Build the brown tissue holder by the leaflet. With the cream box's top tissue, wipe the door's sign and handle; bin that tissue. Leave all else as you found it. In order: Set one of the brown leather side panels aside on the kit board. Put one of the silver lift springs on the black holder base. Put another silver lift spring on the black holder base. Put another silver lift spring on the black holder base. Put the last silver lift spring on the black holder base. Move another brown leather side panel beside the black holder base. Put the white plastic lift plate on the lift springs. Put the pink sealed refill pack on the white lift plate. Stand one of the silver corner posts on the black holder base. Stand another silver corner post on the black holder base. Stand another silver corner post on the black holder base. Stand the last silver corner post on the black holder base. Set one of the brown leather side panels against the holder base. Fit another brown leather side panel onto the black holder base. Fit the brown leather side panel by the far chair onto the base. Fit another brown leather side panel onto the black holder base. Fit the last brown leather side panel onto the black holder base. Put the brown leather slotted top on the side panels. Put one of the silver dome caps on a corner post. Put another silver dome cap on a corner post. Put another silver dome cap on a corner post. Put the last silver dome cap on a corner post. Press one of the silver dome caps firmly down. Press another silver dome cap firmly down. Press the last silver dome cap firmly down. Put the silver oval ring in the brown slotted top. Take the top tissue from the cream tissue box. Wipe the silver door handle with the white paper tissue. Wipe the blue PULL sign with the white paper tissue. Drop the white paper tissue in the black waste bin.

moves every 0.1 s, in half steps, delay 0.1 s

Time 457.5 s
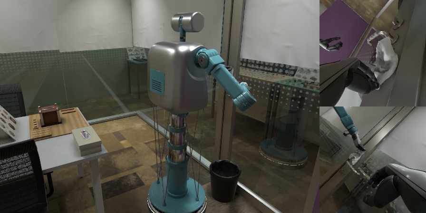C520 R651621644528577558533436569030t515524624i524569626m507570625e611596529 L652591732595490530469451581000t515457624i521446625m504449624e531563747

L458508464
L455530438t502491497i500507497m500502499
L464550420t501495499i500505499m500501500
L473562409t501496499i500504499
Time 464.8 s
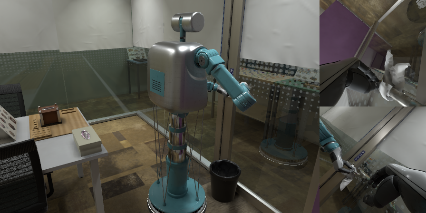C520 R651621644528577558533436569030t515524624i524569626m507570625e611596529 L652632699595489530468451581000t514458624i521448625m504450625e534601725

L473502554
L471502560
L471502558
L471502558
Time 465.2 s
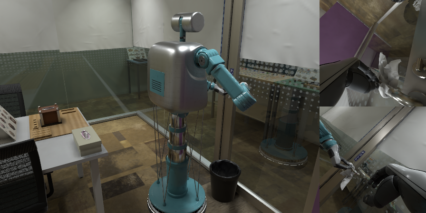C520 R651621644528577558533436569030t515524624i524569626m507570625e611596529 L646632708595490530469451581000t514457624i521448625m504450625e528601728

L473502556
L477502547
L495502514
L517500477
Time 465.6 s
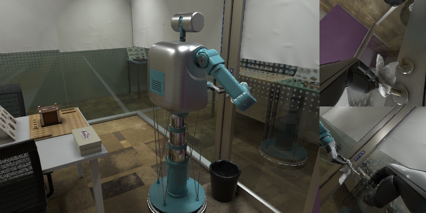C520 R651621644528577558533436569030t515524624i524569626m507570625e611596529 L641632718595490530469450581000t514457624i521448625m504450625e520601730

L531500452
L533502446
L533502446
L533502448
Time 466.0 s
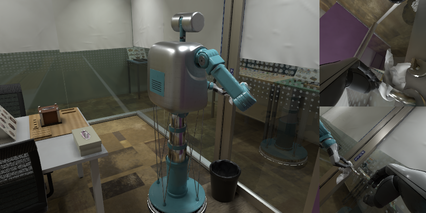C520 R651621644528577558533436569030t515524624i524569626m507570625e611596529 L647632707595489531468450581000t514458624i521448625m504450625e528601728

L533500450
L530500454
L520502471
hold
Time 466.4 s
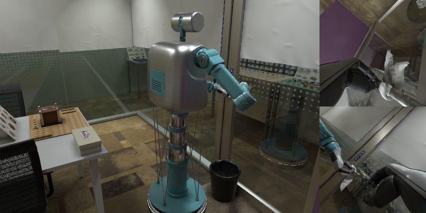C520 R651621644528577558533436569030t515524624i524569626m507570625e611596529 L652631698595489530468450581000t514458624i521448625m504450625e534601725

hold
hold
hold
hold
